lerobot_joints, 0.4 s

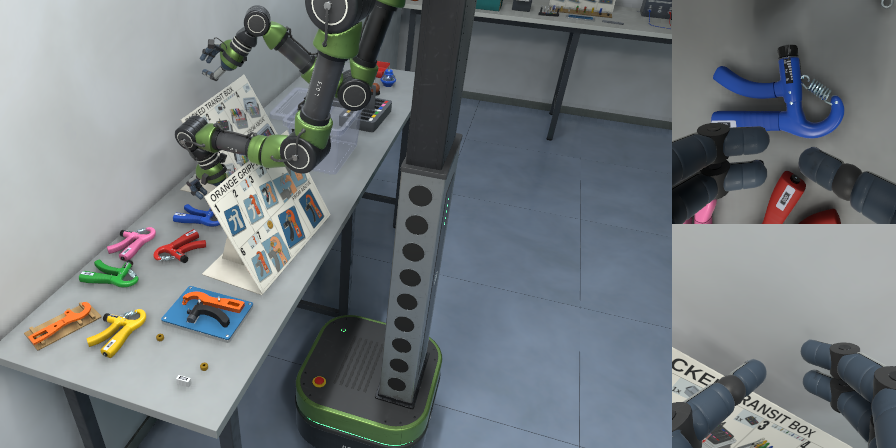R joints -20 9 123 4 -96 58, 612 -91 411, 87 -21 -45, 22 -65 72, 24, tips 0 -21 146, 12 20 147, -12 20 147. L joints -5 7 83 9 -112 1, 510 149 95, 31 -16 -94, -95 2 -31, 18, tips 0 18 130, 12 -17 131, -12 -17 130. Torso joints 838. Base. Camera -315 1415 1035, 26 -78 -57, -94 -33 3
{"right_j1.pos": -20.2, "right_j2.pos": 8.7, "right_j3.pos": 123.0, "right_j4.pos": 3.8, "right_j5.pos": -96.2, "right_j6.pos": 58.1, "right_grip.pos": 19, "right_thumb_x.pos": 0.0, "right_thumb_y.pos": -20.8, "right_thumb_z.pos": 145.6, "right_index_x.pos": 11.5, "right_index_y.pos": 19.9, "right_index_z.pos": 146.9, "right_middle_x.pos": -11.5, "right_middle_y.pos": 19.9, "right_middle_z.pos": 146.9, "left_j1.pos": -5.1, "left_j2.pos": 7.3, "left_j3.pos": 83.2, "left_j4.pos": 8.8, "left_j5.pos": -111.7, "left_j6.pos": 1.3, "left_grip.pos": 14, "left_thumb_x.pos": 0.0, "left_thumb_y.pos": 17.6, "left_thumb_z.pos": 129.5, "left_index_x.pos": 11.5, "left_index_y.pos": -17.2, "left_index_z.pos": 130.9, "left_middle_x.pos": -11.5, "left_middle_y.pos": -17.1, "left_middle_z.pos": 130.3, "t1.pos": 837.8, "forward.pos": 0.0, "left.pos": 0.0, "turn_left.pos": 0.0}

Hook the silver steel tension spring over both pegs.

{"right_j1.pos": -20.1, "right_j2.pos": 8.7, "right_j3.pos": 123.0, "right_j4.pos": 3.9, "right_j5.pos": -96.2, "right_j6.pos": 58.1, "right_grip.pos": 19, "right_thumb_x.pos": 0.0, "right_thumb_y.pos": -21.1, "right_thumb_z.pos": 145.7, "right_index_x.pos": 11.5, "right_index_y.pos": 20.1, "right_index_z.pos": 147.0, "right_middle_x.pos": -11.5, "right_middle_y.pos": 20.1, "right_middle_z.pos": 147.0, "left_j1.pos": -16.5, "left_j2.pos": 14.2, "left_j3.pos": 68.1, "left_j4.pos": 25.5, "left_j5.pos": -107.9, "left_j6.pos": 39.7, "left_grip.pos": 15, "left_thumb_x.pos": 0.0, "left_thumb_y.pos": 18.2, "left_thumb_z.pos": 129.9, "left_index_x.pos": 11.5, "left_index_y.pos": -17.7, "left_index_z.pos": 131.2, "left_middle_x.pos": -11.5, "left_middle_y.pos": -17.5, "left_middle_z.pos": 130.5, "t1.pos": 837.8, "forward.pos": 0.0, "left.pos": 0.0, "turn_left.pos": 0.0}
